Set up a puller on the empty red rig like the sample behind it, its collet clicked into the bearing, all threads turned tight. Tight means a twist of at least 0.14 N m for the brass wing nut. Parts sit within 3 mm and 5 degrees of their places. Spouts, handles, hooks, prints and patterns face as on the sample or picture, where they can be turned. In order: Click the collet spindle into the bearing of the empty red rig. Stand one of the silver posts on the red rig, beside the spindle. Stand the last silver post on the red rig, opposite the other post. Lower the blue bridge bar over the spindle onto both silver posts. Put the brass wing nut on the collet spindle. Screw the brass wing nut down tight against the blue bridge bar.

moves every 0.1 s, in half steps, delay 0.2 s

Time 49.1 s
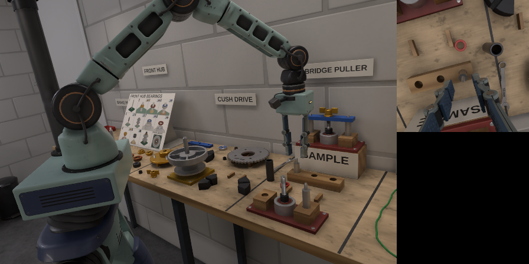C515 R567580453500600500427500569036e494464439

R500526500
R500544500e513522513
R500554500
R502548501
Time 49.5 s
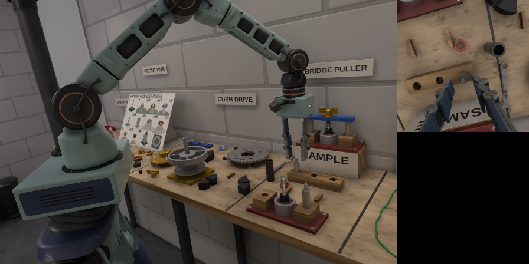C515 R568584453500600500427500569036e495465439

R500532500
R500514500
hold
R500500500
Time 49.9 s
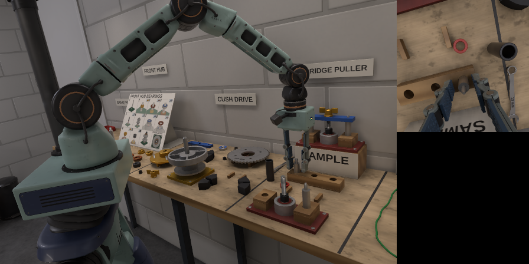C515 R568593453500600500427500569036e498470441

R500500500500500500464
hold
hold
hold
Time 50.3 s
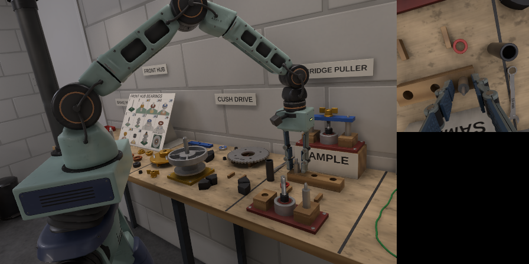C515 R568593453500600500427500569031e498470441

hold
hold
hold
hold
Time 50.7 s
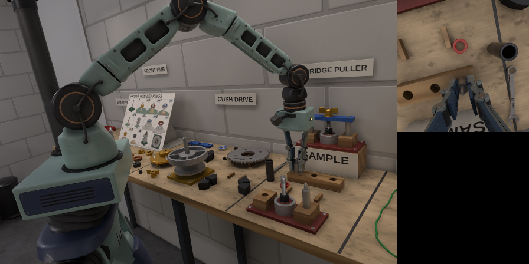C515 R568593453500600500427500569017e498470441

R500488500
R498472499
R497454497
R492444491
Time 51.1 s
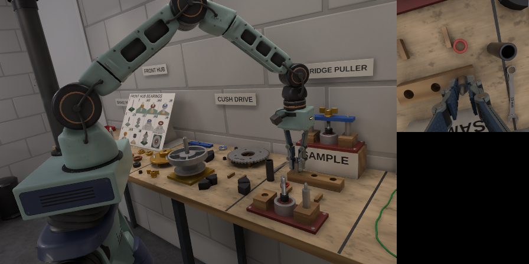C515 R568591453500600500427500569017e498470441

R476456473
R455472453
R441484439
R433486433
